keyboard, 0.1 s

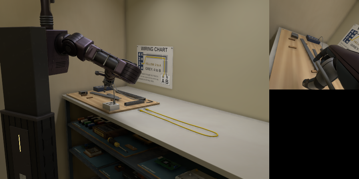R -185 321 1638, -24 94 26, -1 -27 96, 33, tips 13 8 104, 13 70 105, 6 37 62, -8 34 56, -17 33 50. Base. Camera 1287, 0 20 98, 100 0 0

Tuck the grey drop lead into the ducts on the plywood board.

> d2 r7 s1 i1 l1 x1
